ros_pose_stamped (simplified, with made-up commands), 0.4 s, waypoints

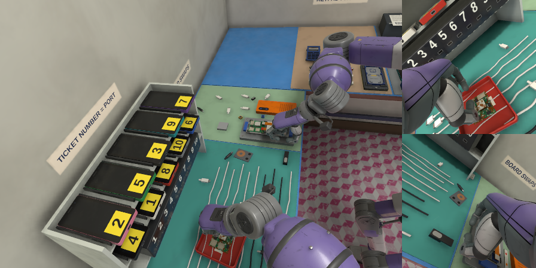R 477 -97 49, 3 -1 -100, 100 -8 3, 9, tips 18 30 106, 18 64 107, 6 43 74, -10 41 65. L 619 244 62, 0 0 -100, -98 22 0, 12, tips 18 -28 107, 18 -66 108, 6 -44 74, -10 -40 66. Base. Camera 500 504 719, 28 -64 -71, -96 -25 -15
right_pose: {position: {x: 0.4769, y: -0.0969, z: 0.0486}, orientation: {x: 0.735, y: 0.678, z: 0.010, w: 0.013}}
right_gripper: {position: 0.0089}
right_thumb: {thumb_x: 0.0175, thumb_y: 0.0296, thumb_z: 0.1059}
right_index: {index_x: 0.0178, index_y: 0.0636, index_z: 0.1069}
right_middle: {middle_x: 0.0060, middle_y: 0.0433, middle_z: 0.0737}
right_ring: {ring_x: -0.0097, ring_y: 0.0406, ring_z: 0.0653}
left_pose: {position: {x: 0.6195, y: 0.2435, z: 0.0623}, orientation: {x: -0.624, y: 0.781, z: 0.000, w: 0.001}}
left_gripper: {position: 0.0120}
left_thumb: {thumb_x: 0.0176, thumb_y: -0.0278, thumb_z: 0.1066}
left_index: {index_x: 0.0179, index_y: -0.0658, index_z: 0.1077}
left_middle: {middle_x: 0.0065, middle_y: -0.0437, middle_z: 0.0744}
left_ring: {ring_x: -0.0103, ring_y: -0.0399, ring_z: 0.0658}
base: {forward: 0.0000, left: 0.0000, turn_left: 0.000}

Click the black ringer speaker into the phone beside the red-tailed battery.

right_pose: {position: {x: 0.4645, y: -0.0562, z: 0.0352}, orientation: {x: 0.728, y: 0.685, z: 0.015, w: 0.016}}
right_gripper: {position: 0.0098}
right_thumb: {thumb_x: 0.0173, thumb_y: 0.0290, thumb_z: 0.1066}
right_index: {index_x: 0.0174, index_y: 0.0646, index_z: 0.1079}
right_middle: {middle_x: 0.0060, middle_y: 0.0434, middle_z: 0.0750}
right_ring: {ring_x: -0.0097, ring_y: 0.0406, ring_z: 0.0665}
left_pose: {position: {x: 0.6194, y: 0.2435, z: 0.0624}, orientation: {x: -0.624, y: 0.781, z: 0.000, w: 0.001}}
left_gripper: {position: 0.0121}
left_thumb: {thumb_x: 0.0176, thumb_y: -0.0273, thumb_z: 0.1065}
left_middle: {middle_x: 0.0065, middle_y: -0.0438, middle_z: 0.0746}
left_ring: {ring_x: -0.0103, ring_y: -0.0399, ring_z: 0.0659}
base: {forward: 0.0000, left: 0.0001, turn_left: 0.000}
